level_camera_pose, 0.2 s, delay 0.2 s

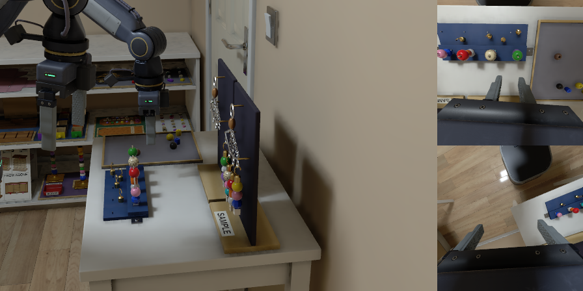R -251 326 855, -12 99 0, 14 2 99, 110. L -159 488 1236, -1 100 0, -9 0 100, 33. Base. Camera 594, 0 38 92, 100 0 0
R437582464488599500514502599110 L460622559499600500491500600033 B500500500

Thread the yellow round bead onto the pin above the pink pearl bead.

R437581464488599500514502599110 L463624584500600500495500600033
